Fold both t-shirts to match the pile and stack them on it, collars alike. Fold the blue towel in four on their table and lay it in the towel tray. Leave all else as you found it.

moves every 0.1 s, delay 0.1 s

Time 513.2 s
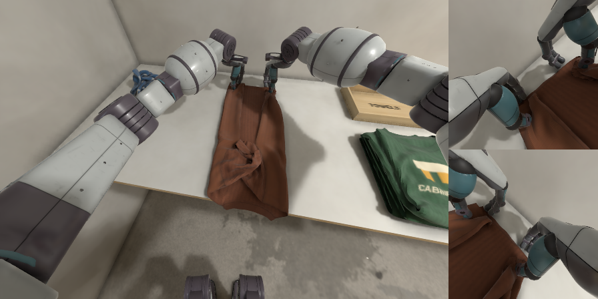C555 R558613431501600492492508599038t521527653i530587654m506585655e620544311 L514613440501600502457502410037t521473653i530415654m506415654e434570325 E500555

R500506497t501503501i500496500m500495500 L499505499t500496500i500505500m500505500
R501506498i500496500m500495500 L499504498t500496500i500505500m500505500
R501506498t501503501i500496500m500495500 L498504498t501495500i500505500m500505500
R501507497t501504500i500496500m500495500 L498505498t501495500i500505500m500505500
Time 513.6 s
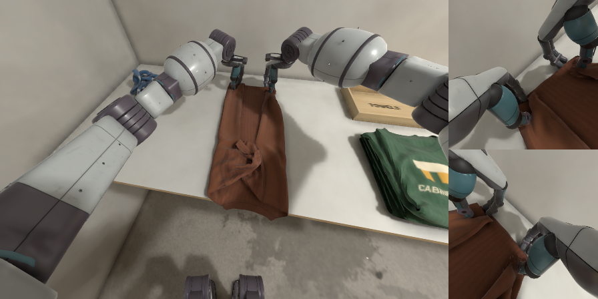C555 R558613430501600492492508599030t521531653i530582654m506579655e620544311 L514613439501600502457502410028t520469653i530421655m506421654e433571325 E500555

R501507497t501504500i500496500m500495500 Lt501496500i500505500m500505500
R501507497t501504500i500496500m500495500 L499505499t501495500i500505500m500505500
R501507498t501503500i500496500m500495500 L499505498t500495500i500505500m500505500
R501507498t501503500i500496500m500495500 L498504498i500505500m500505500
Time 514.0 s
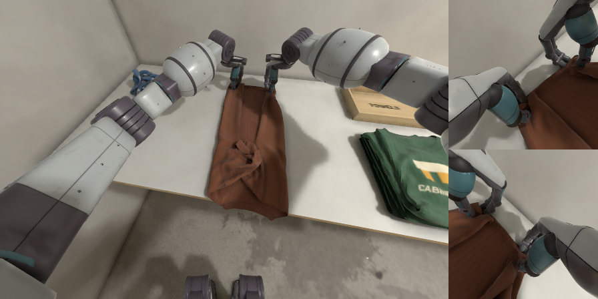C555 R558613428501600493492507599018t521536653i529577654m506572655e622544310 L513613438501600502457503410016t521464653i530427655m506427655e432572325 E500555

R500507498t500503500i500496500m500494499 L498505498t500495500i500506500m500505500
R500507498t500503501i500495500m500494500 L499505499t501495500i500506500m500505500
R501507497t500503501i500495500m500495500 L499504499t500495500i500506500m500506500
R501507497t501504500i500495500m500495500 L499505499t500495500i500507499m500506499
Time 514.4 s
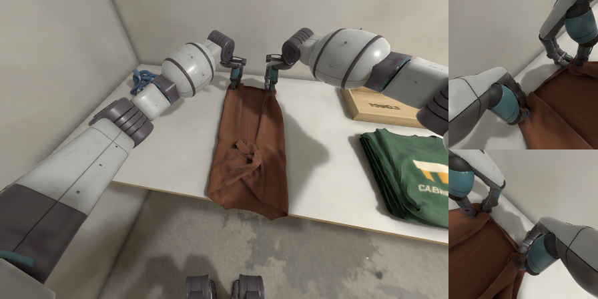C555 R558613427501600493492507599009t521540653i529572655m506566655e622544309 L513613437501600502457503410006t521460653i530433655m506433655e431572324 E500555

R501507497t501505500i500495500m500494500 L498505498t500494500i500507499m500506500
Rt500505500i500494500 Lt501498500i500504499m500503499
R501507498i500494500 L498505499t502487496i499510496m501506497
Rt501500500i500493499 Lt503473490i499519492m501511494
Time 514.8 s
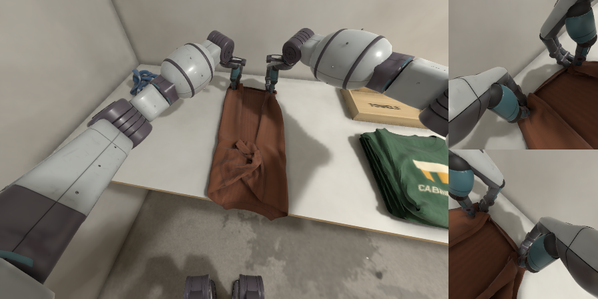C555 R558612427500600493492507599000t521544653i529567655m505562655e623544308 L513613436501600503457503410002t521458654i530438655m505435656e429573324 E500555

Rt501505499i500496499m501498499 Lt505462484i498525488m501515492
Rt502518494i500488495m501493496
Rt504530488i499481491m501489494 Li495520490
Rt505535485i499478489m501487493 Lm503510495
